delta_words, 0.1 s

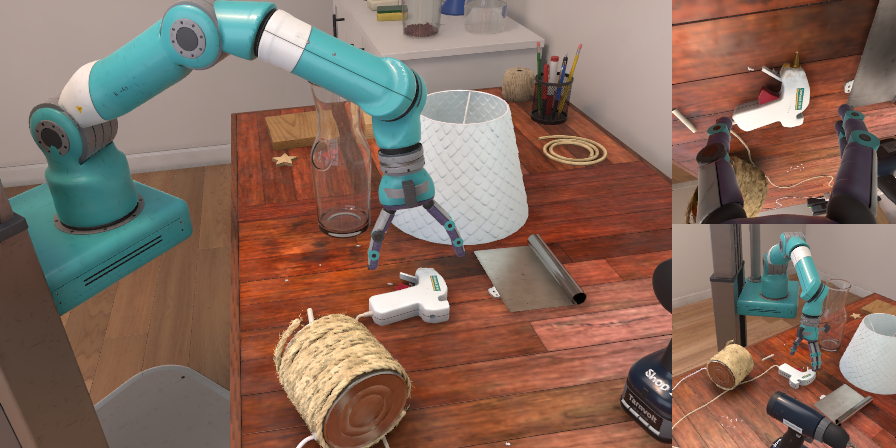R 87 496 708, 13 97 -18, 99 -12 8, 106, tips 0 -62 123, 10 61 123, -10 61 124. Camera 573, -3 53 85, 100 5 0

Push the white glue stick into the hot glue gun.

R left 6 near 2 cw 8 tipright 1 close 19t500511500i500490500m500490500
